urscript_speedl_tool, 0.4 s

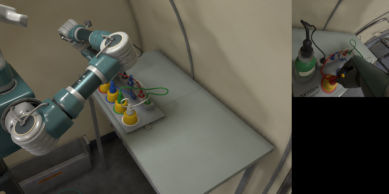R -186 680 923, 5 99 12, 93 0 -37, 0, tips 15 39 125, 17 56 126, 6 43 69, -10 41 62, -21 40 56. Base. Camera 794, 0 67 74, 100 0 0

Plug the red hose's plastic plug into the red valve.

speedl(in_tool([-0.001, -0.002, -0.005, 0.00, 0.00, 0.00]), a=5)
rq_move(254)
set_thumb([0.000, 0.000, 0.000])
set_index([0.000, 0.000, 0.000])
set_middle([0.000, 0.000, 0.000])
set_ring([0.000, 0.002, -0.002])
set_little([0.000, 0.000, 0.000])
set_base([0.000, 0.000, 0.000])
